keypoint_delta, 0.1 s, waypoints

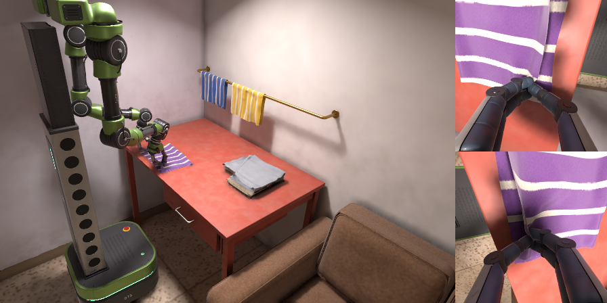R -348 936 1571, 21 96 17, 79 -27 55, 0, tips 0 -5 146, 12 4 147, -12 4 147. L -466 937 1729, 21 96 18, -77 27 -58, 0, tips 0 4 146, 12 -5 147, -12 -4 146. Base. Camera 1747, 2 47 88, 100 -4 0

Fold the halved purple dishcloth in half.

R497504497499500500499500500t500525485i500480489m500479489 L497503498499501499499501499t500475484i500520489m500519490 B500500500
